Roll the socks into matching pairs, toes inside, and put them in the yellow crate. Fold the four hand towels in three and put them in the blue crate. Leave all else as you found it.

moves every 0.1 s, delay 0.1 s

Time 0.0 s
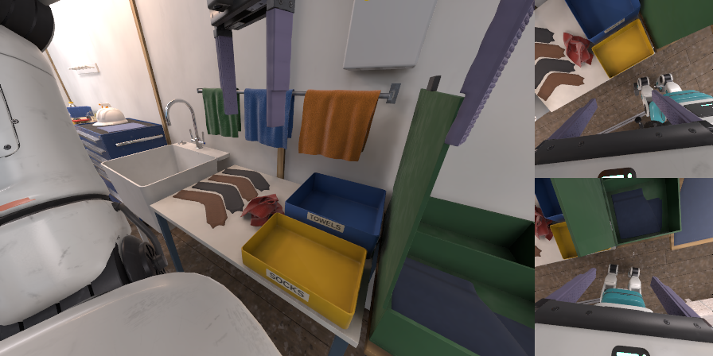C528 R557514280500600500558500419128e560482214 L493514328500600500559500419128e430483308 E555528

hold
E510507
E535524
E564544
E584557
E584557
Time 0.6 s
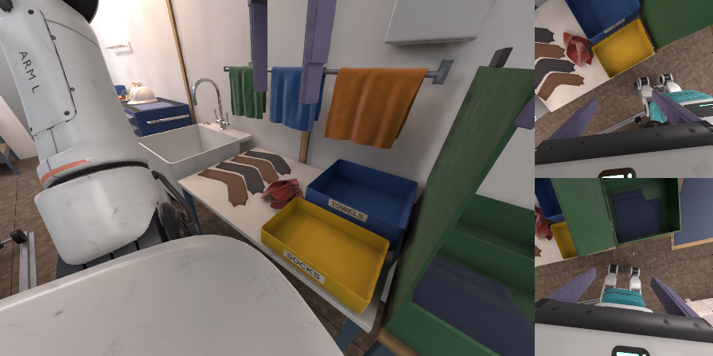C535 R565512270500600500544500410128e556480205 L510512329500600500544500410128e445480320 E564535

E563543
hold
hold
hold
hold
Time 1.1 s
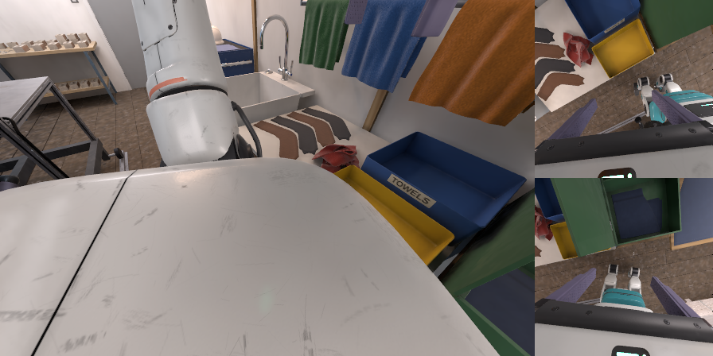C545 R573508254500600500519500402128e548476193 L536508324500600500519500402128e470476333 E580545

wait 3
E492500
E472500
E443500
E411500
E383500
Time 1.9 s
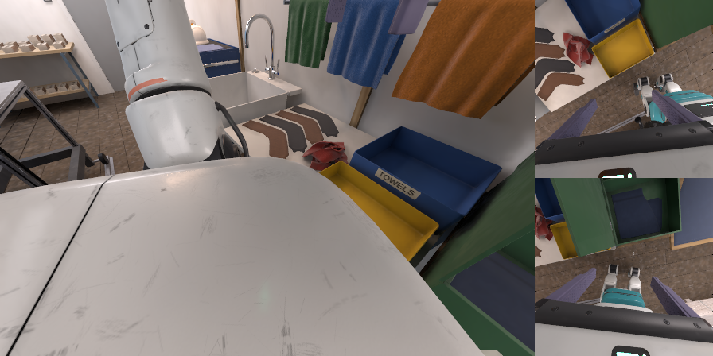C545 R572508258500600500525500403128e550476196 L530508326500600500525500403128e464476331 E576545

E362500
E350500
E348500
E355500
E372500
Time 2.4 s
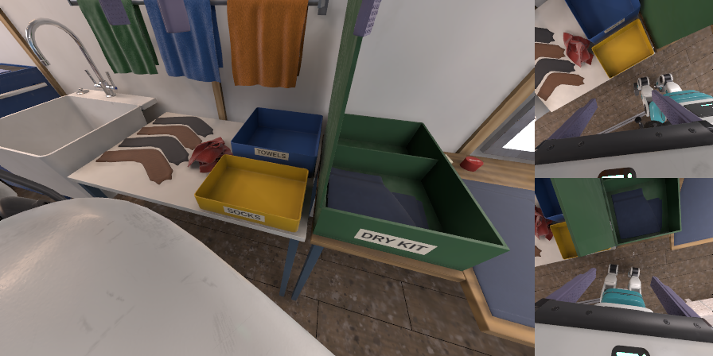C545 R532508300500600500586500448128e561476240 L455508319500600500586500448128e405476276 E532545

E397500
E429500
hold
hold
hold
